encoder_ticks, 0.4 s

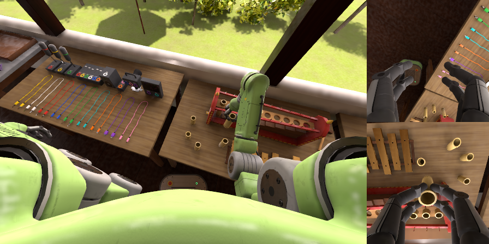R joints 11 -22 69 70 109 161 26, 447 -265 297, 0 0 -100, 32 95 0, 4, tips 21 -8 145, 18 12 145, -18 16 146, -18 -16 146. L joints 66 -7 89 36 108 161 -129, 259 600 387, 0 0 -100, 99 15 0, 64, tips 18 40 147, 18 -39 146, -18 -39 146, -18 40 146. Torso joints 819. Base. Head 0 63. Camera 95 2 926, 45 0 -89, 0 -100 0
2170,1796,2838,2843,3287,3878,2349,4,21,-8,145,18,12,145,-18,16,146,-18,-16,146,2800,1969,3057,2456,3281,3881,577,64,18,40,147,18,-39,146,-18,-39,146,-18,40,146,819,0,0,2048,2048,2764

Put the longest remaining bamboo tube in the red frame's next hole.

2269,1951,2908,2624,3264,3900,2228,0,19,5,139,18,-9,135,-18,-8,135,-18,7,136,2800,1968,3058,2456,3281,3881,577,64,18,41,147,18,-40,147,-18,-40,147,-18,40,147,819,0,0,2048,2048,2764
